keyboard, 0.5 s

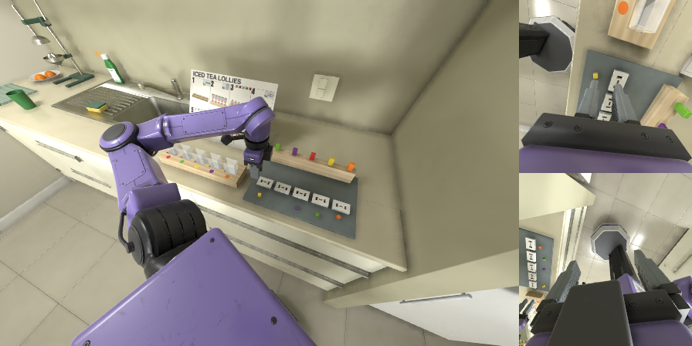R 361 247 -54, 0 100 0, 15 0 -99, 94. L -10 446 381, -1 100 1, 29 0 96, 26. Head 46 50. Camera 567, 0 77 64, 100 0 0

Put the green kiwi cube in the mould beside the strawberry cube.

L> d109 f4 s55 q2
